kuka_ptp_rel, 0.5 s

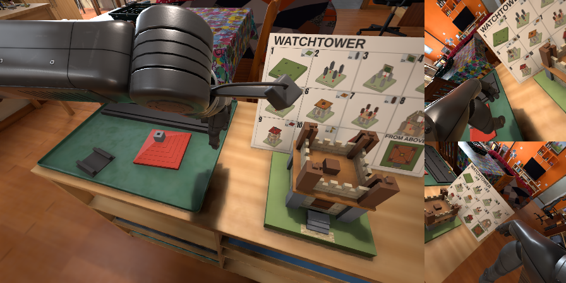R joints 150 81 -78 100 -79 104 -169, 429 -431 307, 0 0 -100, 98 22 0, 96, tips 15 -12 123, 21 106 124, 4 106 125, -13 107 122, -28 104 102. L joints 136 32 -94 120 77 -85 84, 505 61 156, 3 3 -100, -100 8 -3, 39, tips 15 -19 124, 23 -74 126, 6 -74 125, -10 -40 66, -21 -39 59. Torso joints 88. Base. Camera 249 15 421, 65 16 -74, 17 -98 -6

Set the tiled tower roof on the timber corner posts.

R: PTP_REL {A1 -0.13, A2 0.11, A3 -0.08, A4 -0.01, A5 -0.02, A6 -0.14, A7 -0.12}
L: PTP_REL {A1 -3.93, A2 17.41, A3 -3.59, A4 -0.36, A5 -3.59, A6 7.23, A7 -14.34}
L: GRIP(39.1)
